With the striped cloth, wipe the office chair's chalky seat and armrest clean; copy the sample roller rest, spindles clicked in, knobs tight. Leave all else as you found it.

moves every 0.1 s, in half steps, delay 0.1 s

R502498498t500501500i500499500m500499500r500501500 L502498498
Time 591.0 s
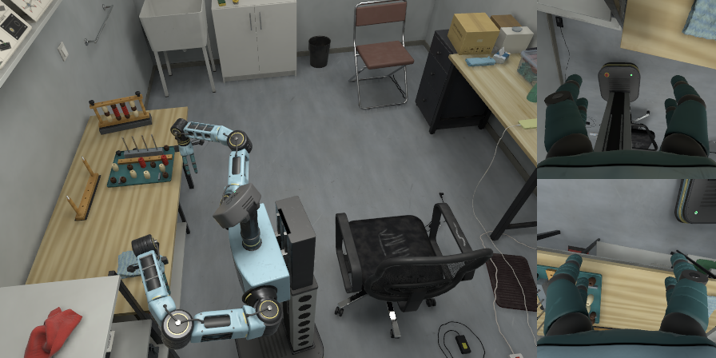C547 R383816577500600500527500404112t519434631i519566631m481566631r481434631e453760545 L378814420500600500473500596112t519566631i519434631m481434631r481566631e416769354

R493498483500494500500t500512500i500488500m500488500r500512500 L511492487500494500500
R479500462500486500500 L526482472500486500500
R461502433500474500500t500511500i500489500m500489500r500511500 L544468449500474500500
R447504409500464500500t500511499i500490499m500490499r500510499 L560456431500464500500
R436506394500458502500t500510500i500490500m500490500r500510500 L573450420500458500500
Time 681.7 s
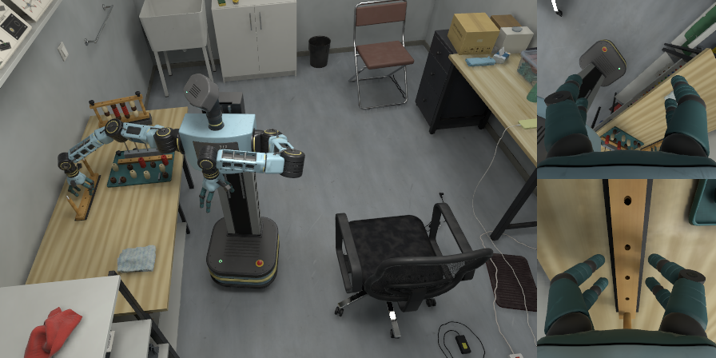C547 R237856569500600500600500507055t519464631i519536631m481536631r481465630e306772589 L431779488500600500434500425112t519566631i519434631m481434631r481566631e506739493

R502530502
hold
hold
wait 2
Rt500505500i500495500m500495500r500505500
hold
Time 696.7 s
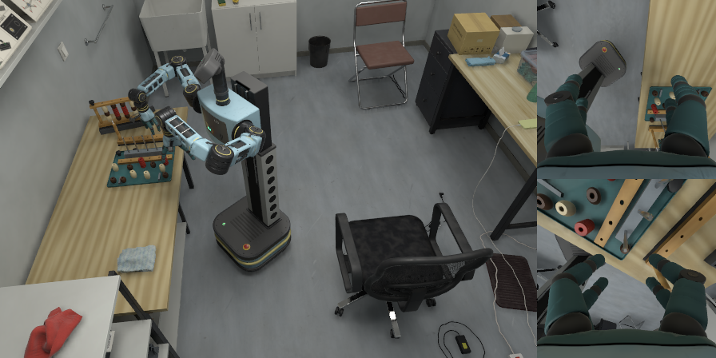C547 R320818650506600505435500576056t519464631i519537631m481537631r481465631e361760710 L382779550500600500400500492112t519566631i519434631m481434631r481566631e439739501

R504564496
R504580498e488508495
R504588498
R504588498
R504574500
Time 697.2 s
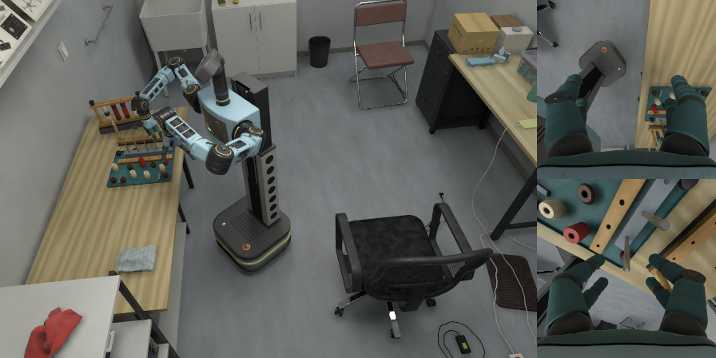C547 R320836650507600505435500576056t519464631i519537631m481537631r481465631e358761708 L382779550500600500400500492112t519566631i519434631m481434631r481566631e439740502

R504556500
R504532500
hold
hold
hold
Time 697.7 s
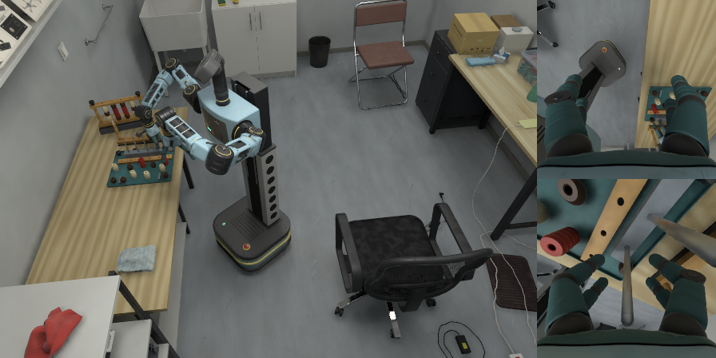C547 R321844650506600505435500576056t519464631i519537631m481537631r481465631e356762707 L382779550500600500400500492112t519566631i519434631m481434631r481566631e439739502

hold
R502502500
R502506500
R502508500
R502510500
R502510500
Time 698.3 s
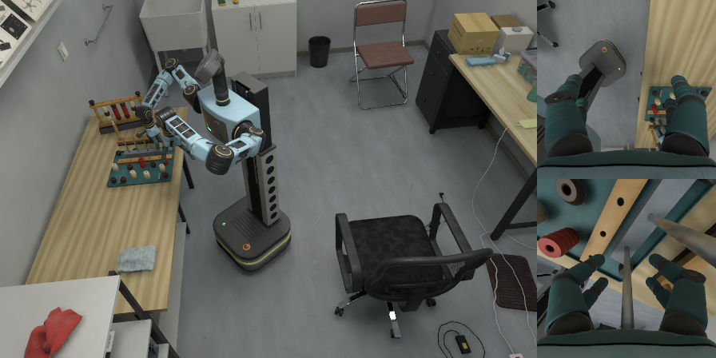C547 R321845650506600505435500576056t519464631i519537631m481537631r481465631e356762707 L382779550500600500400500492112t519566631i519434631m481434631r481566631e439739502

R502510500
R502510500
R502498500
hold
hold
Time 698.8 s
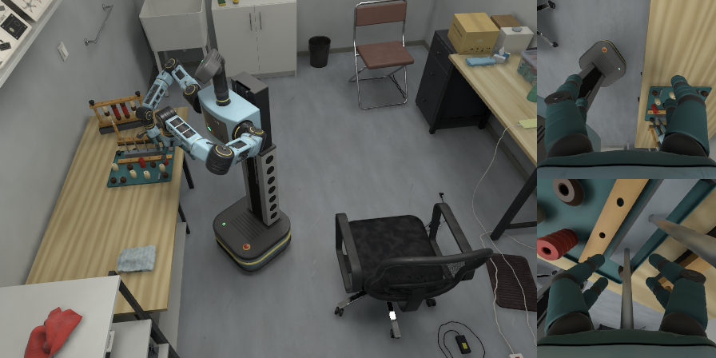C547 R321846650506600505435500576056t519464631i519537631m481537631r481465631e355762706 L382779550500600500400500492112t519566631i519434631m481434631r481566631e439740502

hold
hold
hold
Rt500505500i500495500m500495501r500505501
hold
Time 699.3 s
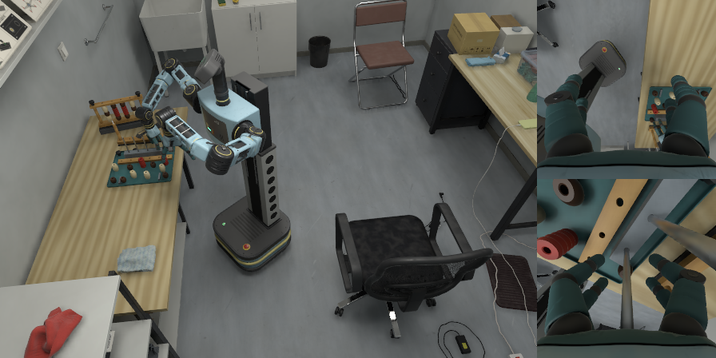C547 R320846650506600505435500576056t519464631i519537631m481536631r481465631e355762706 L382779550500600500400500492112t519566631i519434631m481434631r481566631e439740502

Rt500505500i500495500m500495500r500505500
Rt500505500i500495500m500495500r500505500
Rt500505500i500495500m500495500r500505500
Rt500506500i500495500m500495500r500505500
Rt500506500i500495500m500495500r500505500
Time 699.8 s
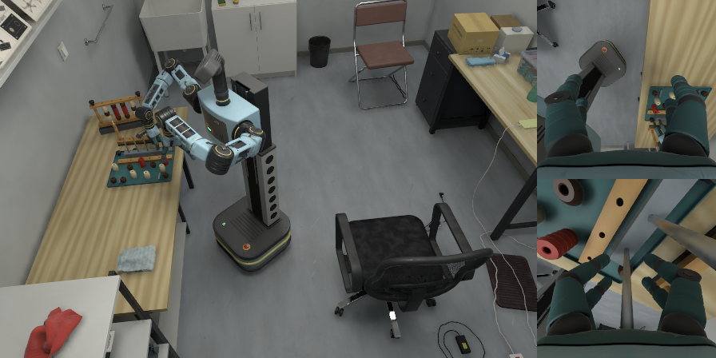C547 R320846650506600505435500576040t519473631i519529631m481529631r481472631e355762706 L382779550500600500400500492112t519566631i519434631m481434631r481566631e439739502

Rt500506500i500495500m500495500r500505500
Rt500506500i500495500m500495500r500505500
Rt500506500i500495500m500495500r500505500
Rt500506500i500495500m500495500r500505500
Rt500506500i500495500m500495500r500505500
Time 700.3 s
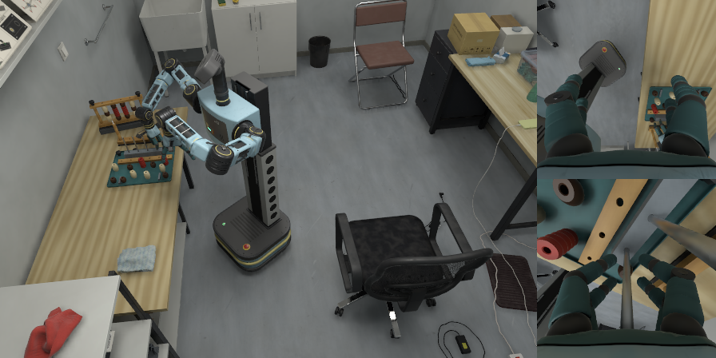C547 R320846650506600505435500576022t519483631i519522631m481521631r481480631e355762706 L382779550500600500400500492112t519566631i519434631m481434631r481566631e439739502

Rt500506500i500495500m500495500r500505500
Rt500506500i500495500m500495500r500505500
Rt500506500i500495500m500495500r500505500
Rt500506500i500495500m500495500r500505500
Rt500501499i500495500m500495500r500505500
